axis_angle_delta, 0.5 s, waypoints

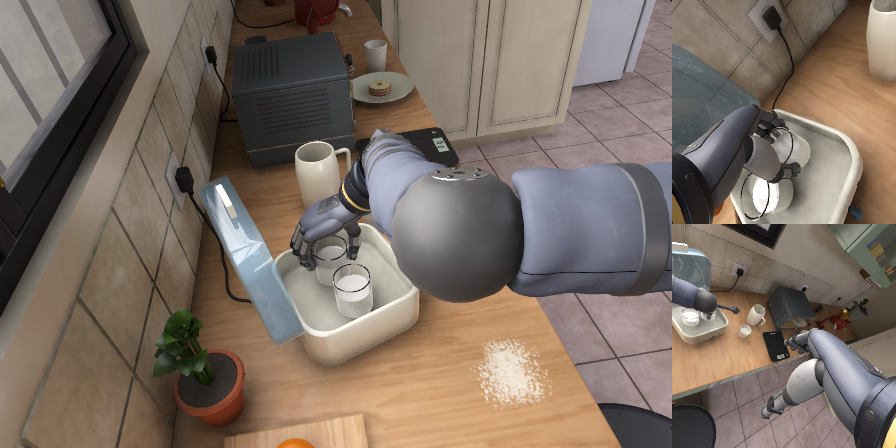R 373 -25 1390, 0 0 -100, 100 0 0, 96, tips 15 -12 123, 21 106 124, 4 106 125, -13 107 122, -28 104 102. L 629 260 993, 0 0 -100, -87 -49 0, 52, tips 16 -13 125, 22 -79 126, 3 -82 126, -12 -75 122, -28 -72 110. Camera 230 655 1548, 52 -54 -66, -78 -61 -11

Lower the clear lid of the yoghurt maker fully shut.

right position: -0.1 0.0 0.0
left position: -0.3 0.7 9.1; rotation: 0.51 -0.55 0.66 8.3; gripper: 7.3; thumb: -0.1 1.1 0.0; index: -0.1 -1.1 0.0; middle: 0.1 -0.9 0.0; ring: 0.0 -1.5 0.0; little: 0.0 -1.8 -0.1
